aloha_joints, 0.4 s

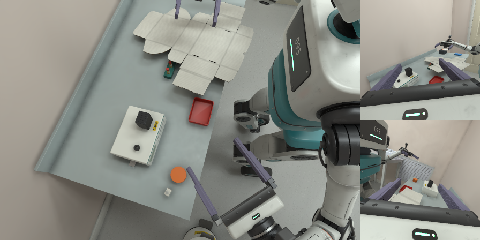R joints 16 46 5 96 -49 88 -77, 422 -219 1027, 5 100 -7, 98 -4 19, 128. L joints -20 33 57 131 -56 78 -42, 338 285 1081, 59 -80 -7, -81 -59 1, 128. Torso joints 314. Base. Camera 377 369 1586, 11 -33 -94, -99 -10 -8
[-0.351, 0.568, 0.996, 2.290, -0.985, 1.353, -0.734, 1.00, 0.276, 0.803, 0.088, 1.675, -0.850, 1.535, -1.348, 1.00, 0.314, 0.000, 0.000, 0.000]

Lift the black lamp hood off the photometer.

[-0.352, 0.566, 0.999, 2.290, -0.982, 1.356, -0.735, 1.00, 0.274, 0.804, 0.090, 1.680, -0.850, 1.533, -1.346, 1.00, 0.314, -0.004, 0.000, 0.024]
